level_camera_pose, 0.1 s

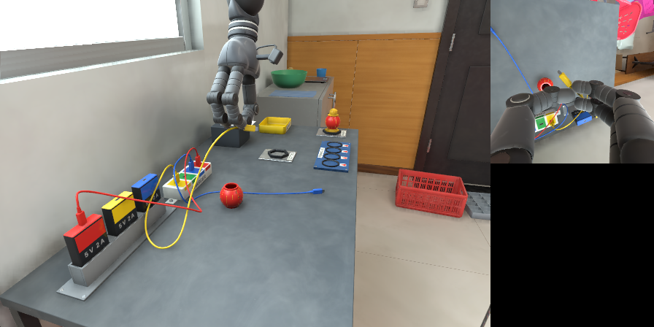R -24 188 602, -10 92 -37, -45 -37 -81, 0, tips 0 -7 157, 15 9 159, -15 14 159. Base. Camera 397, -1 40 91, 100 3 0
R494547401490592463455463419000t500500500i500500500m500500500 B500500500

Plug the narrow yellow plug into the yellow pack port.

R487542397484583446476444421000t500501499i500498499
